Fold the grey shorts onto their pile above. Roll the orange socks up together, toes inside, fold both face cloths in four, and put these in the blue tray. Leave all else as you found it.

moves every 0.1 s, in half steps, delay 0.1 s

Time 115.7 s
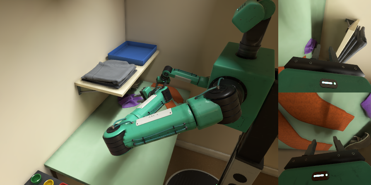C534 R552717597482594530402486485060e647673545 L501659479433551554451415520030e486630372

R505518547491532499500
R501518547492534498500
R500518548492534498500
R496516551494534499500
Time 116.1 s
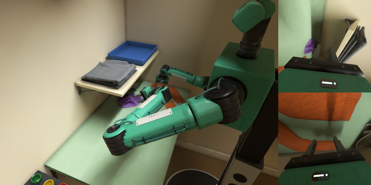C534 R553721608490596527401487510060e638673545 L501659479433551554451415520030e486630372

R494514550495532497500
R495510541495526497500
R497506526497518498500
R500500512
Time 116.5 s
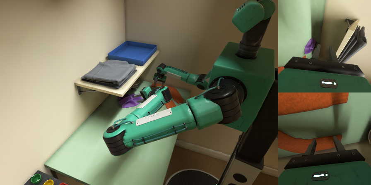C534 R551725618498597523406490533060e627669548 L501659479433551554451415520030e486630372

hold
hold
R501498498
L501498498
